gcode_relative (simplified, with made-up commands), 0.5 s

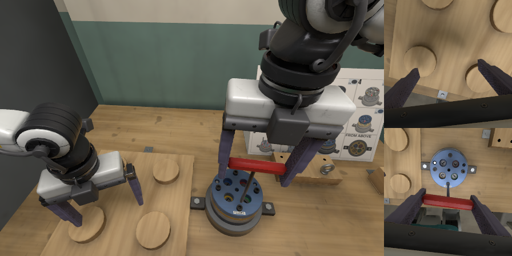R 331 -98 229, -1 0 -100, -12 -99 0, 95. L 326 203 70, 0 0 -100, 38 -92 0, 128. Base. Camera 153 3 502, 73 3 -68, 3 -100 0

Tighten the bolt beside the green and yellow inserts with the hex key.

T1 G91 G1 X-2.5 Y0.0 Z-2.0 A0.1 B-0.1 C-0.2 S85.4
